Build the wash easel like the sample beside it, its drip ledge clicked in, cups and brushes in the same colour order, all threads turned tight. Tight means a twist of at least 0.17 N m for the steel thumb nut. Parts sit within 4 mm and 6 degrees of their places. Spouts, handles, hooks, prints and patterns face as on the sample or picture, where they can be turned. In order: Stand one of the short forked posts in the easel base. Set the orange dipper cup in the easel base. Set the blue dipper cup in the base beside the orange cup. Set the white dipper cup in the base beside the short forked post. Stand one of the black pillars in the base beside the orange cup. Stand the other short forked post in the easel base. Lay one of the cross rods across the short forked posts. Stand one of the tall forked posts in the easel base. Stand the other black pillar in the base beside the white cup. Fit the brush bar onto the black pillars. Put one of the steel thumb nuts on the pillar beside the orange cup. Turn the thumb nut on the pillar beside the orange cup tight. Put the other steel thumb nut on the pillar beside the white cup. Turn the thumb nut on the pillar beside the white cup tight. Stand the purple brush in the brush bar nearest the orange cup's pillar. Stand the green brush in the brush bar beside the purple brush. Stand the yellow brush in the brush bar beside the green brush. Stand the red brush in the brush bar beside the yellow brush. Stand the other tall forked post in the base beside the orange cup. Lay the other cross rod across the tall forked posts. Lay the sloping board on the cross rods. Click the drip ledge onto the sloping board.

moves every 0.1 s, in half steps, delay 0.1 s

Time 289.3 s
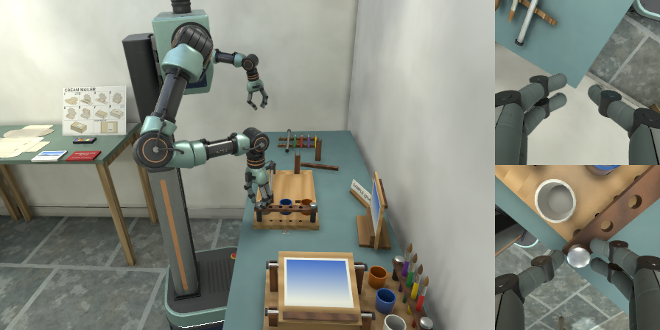C529 R496671484500600500575500434027t500477646i512521647m488521647e426600450 L506648672514599505407515465022t500520646i512481647m488481646e422574688

R498498498500410500500
R498500498500458500500
hold
hold
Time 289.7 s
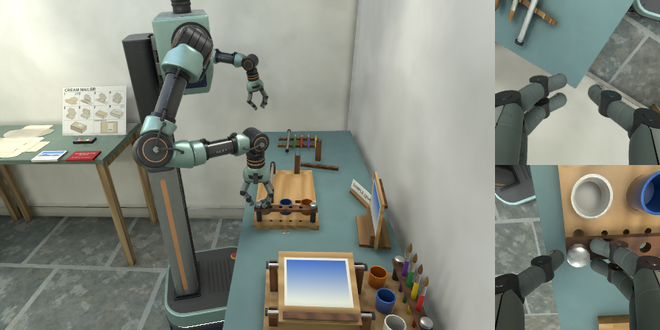C529 R496670484500600500599500488027t500477646i512521647m488521647e426599449 L506648672514599505407515465022t500520646i512481647m488481646e422574688

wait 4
R500500498
hold
hold
R498500500
Rt500505500i500495500m500495500
hold
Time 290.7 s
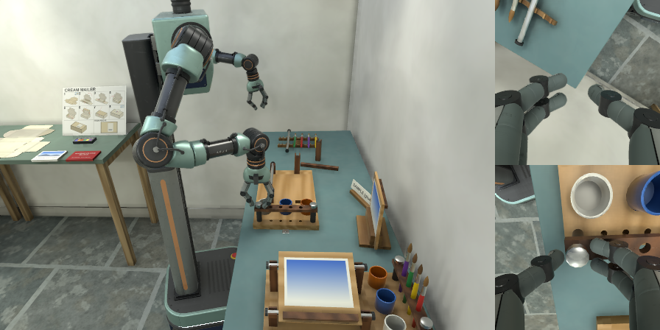C529 R497671484500600500599500489027t500477646i512521647m488521647e426600449 L506648672514599505407515465022t500520646i512481647m488481646e422574688

Rt500505500i500495500m500495500
Rt500500499i500495500m500495500
Rt500499500i500495500m500495500
Rt500510497i500494498m500494498
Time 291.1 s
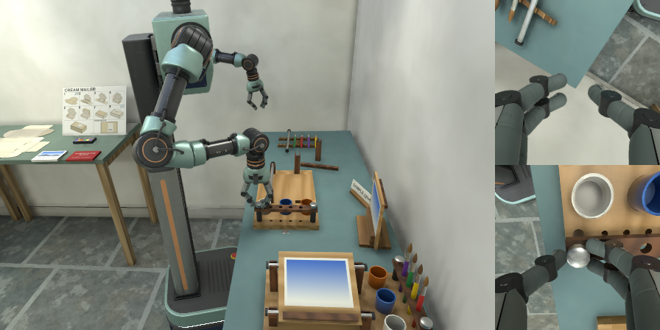C529 R496671484500600500599500489019t500481646i512517647m488517647e426600450 L506648672514599505407515465022t500520646i512481647m488481646e422574688

Rt500524490i500485493m500485493
Rt500534481i500477488m500477488
Rt500534480i500476488m500476488
Rt500533481i500475488m500476488
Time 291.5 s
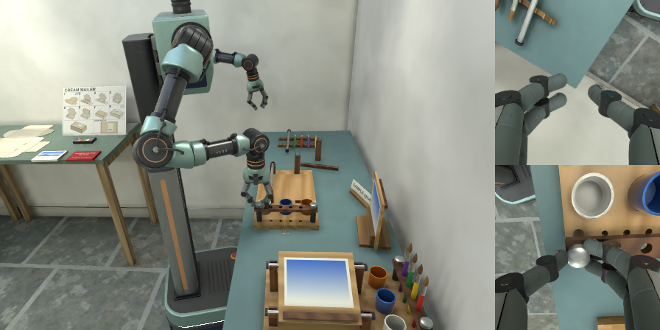C529 R496671484499600500599501489014t500483645i512514646m488514646e426600450 L506648672514599505407515465022t500520646i512481647m488481646e422574688

Rt500532482
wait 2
R502496500500528498500
R502496500500558498500
R502496500500574500500
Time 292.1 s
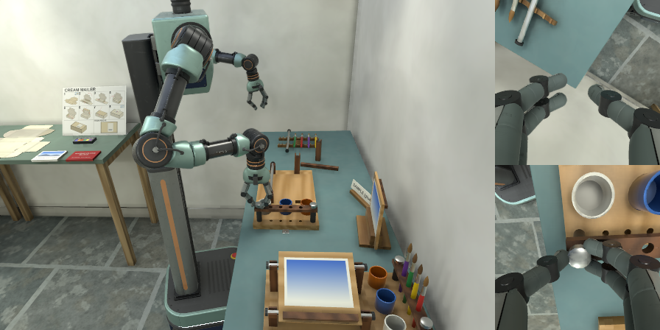C529 R496671484499600500599501484013t500484645i512514646m488514646e426600450 L506648672514599505407515465022t500520646i512481647m488481646e422574688

R502496500500574500500
R502496500500566500500
R502496498500554498500
R502496498500532498500
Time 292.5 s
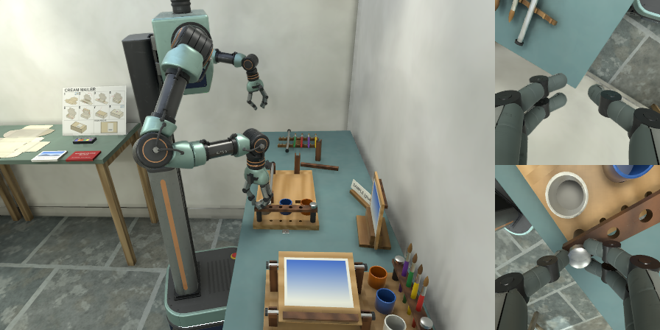C529 R496671484499600500579501439013t500484644i512514646m488514646e426600450 L506648672514599505407515465022t500520646i512481647m488481646e422574688

R502496498498514498500
hold
hold
R502496498500548500500
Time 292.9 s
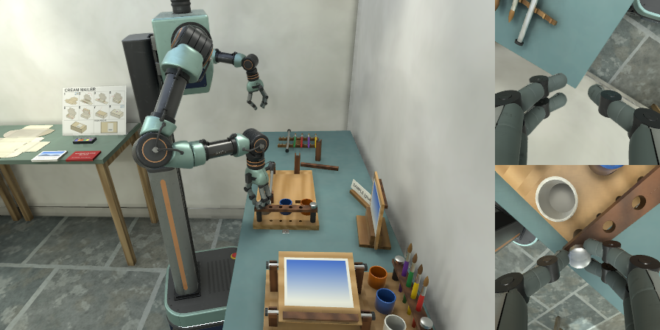C529 R496671484500600500569500428013t500484644i512514646m488514646e426600450 L506648672514599505407515465022t500520646i512481647m488481646e422574688

R502496498500588500500
R502496498500574500500
hold
R502496498498508498500
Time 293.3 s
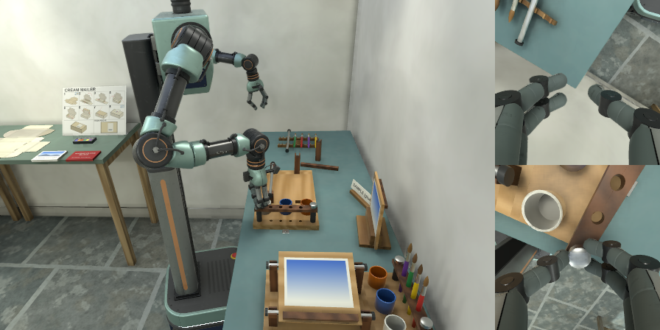C529 R496671484499600501536501407013t500484644i512514646m488514646e426600450 L506648672514599505407515465022t500520646i512481647m488481646e422574688

hold
hold
R502496498500548500500
R504496499500588500500
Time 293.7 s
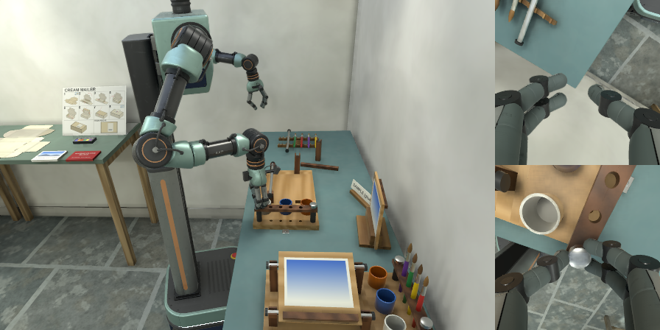C529 R496671484500600500532500405013t500484644i512514646m488514646e426600450 L506648672514599505407515465022t500520646i512481647m488481646e422574688

R502494498500576500500t500531483i500474487m500475488
hold
R502496498
hold
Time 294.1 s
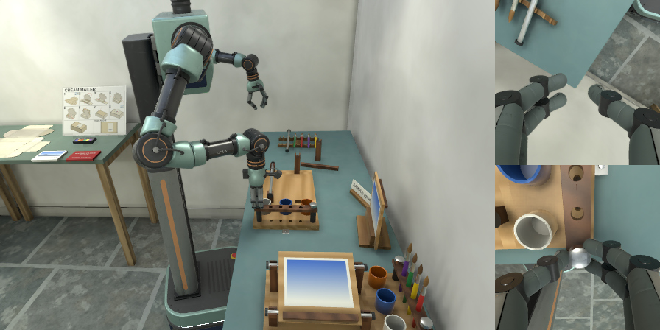C529 R497671484500600501490501400013t500484644i512514646m488514646e426600450 L506648672514599505407515465022t500520646i512481647m488481646e422574688

R502494498498504500500t500524488i500480491m500481491
R502494498498520500500t500509497i500493498m500493498
R502496498500540500500t500499500i500501500m500501500
R502496498500564498500
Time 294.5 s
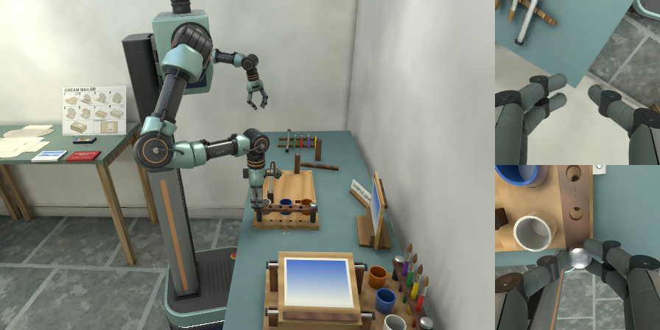C529 R497671484500600500485500401014t500483645i512515647m488515647e426600451 L506648672514599505407515465022t500520646i512481647m488481646e422574688

R500496498500578500500
R500498498500586500500
R500498498500582500500m500497499
R500498498500556500500t500502499i500498499m500496499
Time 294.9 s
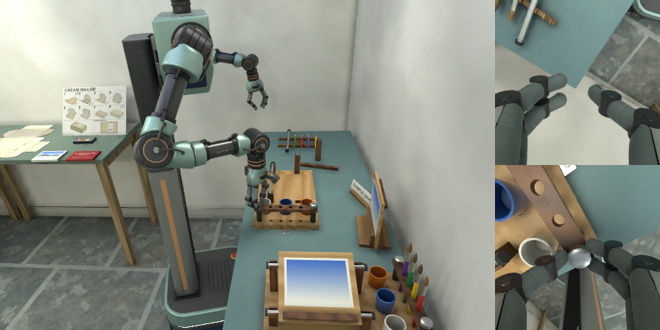C529 R497671484500600501439500421018t500482645i512516647m488518647e427600450 L506648672514599505407515465022t500520646i512481647m488481646e422574688

hold
Rm500495498
Ri500498499
Rt500497499i500502499m500499498
R500498500500498500500i500503499
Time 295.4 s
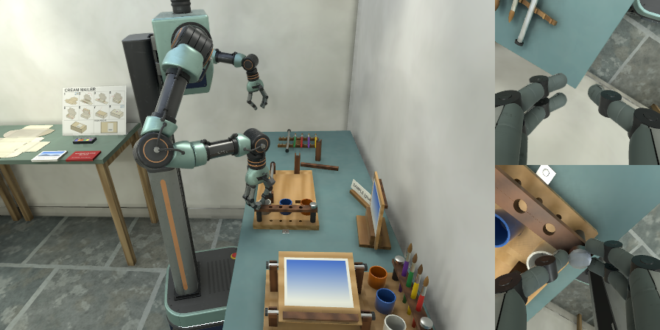C529 R497671484500600501421500438018t500482645i512516646m488518647e427600449 L506648672514599505407515465022t500520646i512481647m488481646e422574688

R500498500500494500500t500497500i500503500
R498498500500480500500t500500501i500503500m500499499
R498498500500460500500i500501501
R498498500500428500500
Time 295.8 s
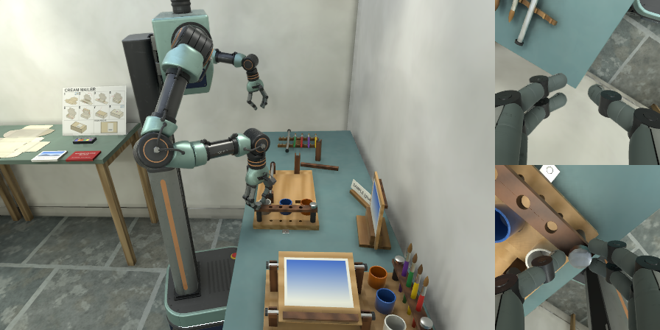C529 R497671484500600501428500431023t500479645i512520646m488519646e427600449 L506648672514599505407515465022t500520646i512481647m488481646e422574688

R498498500500400500500
R498498498500382500500
R498500498500382500500m500500499
R498500498500380500500m500501500
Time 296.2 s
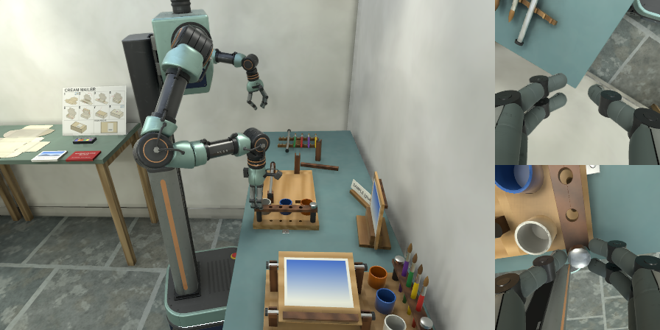C529 R497671484500600500489500401022t500480645i512520647m488518645e427600450 L506648672514599505407515465022t500520646i512481647m488481646e422574688

R496500497500378500500
R496498497500378500500m500501501
R496498497500382500500
R496500497500380500500
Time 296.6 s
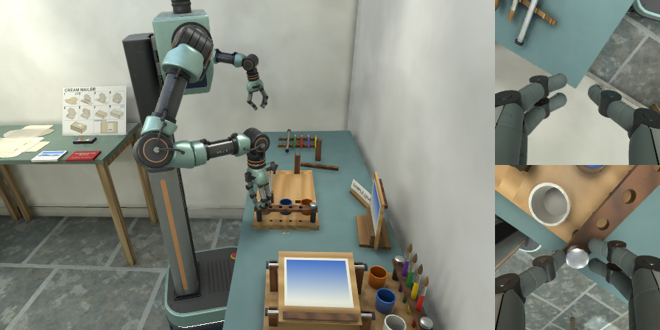C529 R497671484500600500567500426023t500479645i512520647m488519646e426600450 L506648672514599505407515465022t500520646i512481647m488481646e422574688

R496500497502380500500t500501499
R499500496502380500500
R501498496500380500500
R500500498500380500500
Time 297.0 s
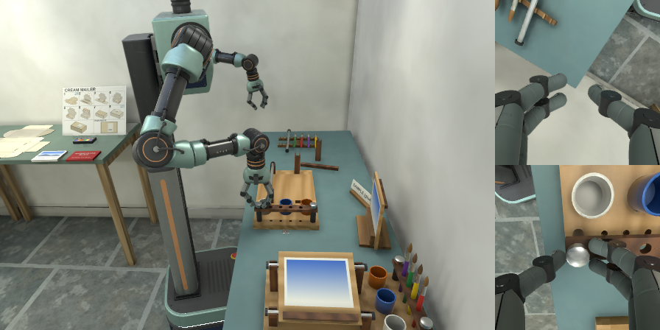C529 R496671483500600500600500500023t500480644i512520647m488519646e427599449 L506648672514599505407515465022t500520646i512481647m488481646e422574688

R500498498500378500500
R500498498500380500500
R500498498500380500500
R500500498500380500500
